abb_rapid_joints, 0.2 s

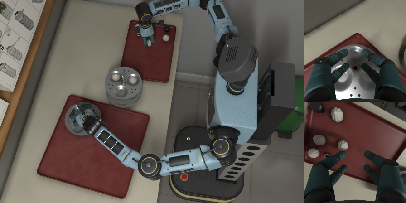R joints 95 73 -100 100 -89 90 94, 443 -388 851, -9 -3 -100, -38 92 1, 39, tips 19 -28 131, 19 27 131, -19 28 131, -19 -28 131. L joints 71 22 -81 57 -89 36 -112, 697 41 818, 50 -55 -67, -74 -68 0, 29, tips 19 22 131, 19 -23 131, -19 -23 131, -19 23 131. Torso joints 609. Base. Camera 305 699 2390, 4 -44 -90, -99 -14 3
T_ROB_R: MoveAbsJ [94.7,73.4,-99.8,100.0,-88.8,89.6,93.9], vmax, fine, tool0;
T_ROB_R: g_MoveTo 38.6;
T_ROB_R: Set_thumb [18.6,-27.8,130.8];
T_ROB_R: Set_index [18.6,27.0,131.4];
T_ROB_R: Set_middle [-18.6,27.7,130.8];
T_ROB_R: Set_ring [-18.6,-27.6,131.0];
T_ROB_L: MoveAbsJ [71.4,21.7,-81.2,56.7,-89.1,35.8,-112.0], vmax, fine, tool0;
T_ROB_L: g_MoveTo 28.8;
T_ROB_L: Set_thumb [18.6,22.3,131.1];
T_ROB_L: Set_index [18.6,-22.6,131.4];
T_ROB_L: Set_middle [-18.6,-22.7,130.7];
T_ROB_L: Set_ring [-18.6,22.8,131.0];
Set_torso [609.1];
Set_base [0.0,0.0,0.0];

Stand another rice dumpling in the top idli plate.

T_ROB_R: MoveAbsJ [91.5,78.2,-100.5,90.6,-89.8,86.1,92.5], vmax, fine, tool0;
T_ROB_R: g_MoveTo 38.5;
T_ROB_R: Set_index [18.6,27.1,131.4];
T_ROB_R: Set_middle [-18.6,27.4,130.8];
T_ROB_R: Set_ring [-18.6,-27.4,131.0];
T_ROB_L: Set_thumb [18.6,22.1,131.3];
T_ROB_L: Set_index [18.6,-22.1,131.3];
T_ROB_L: Set_ring [-18.6,23.1,131.8];
Set_base [-0.2,-0.1,0.0];
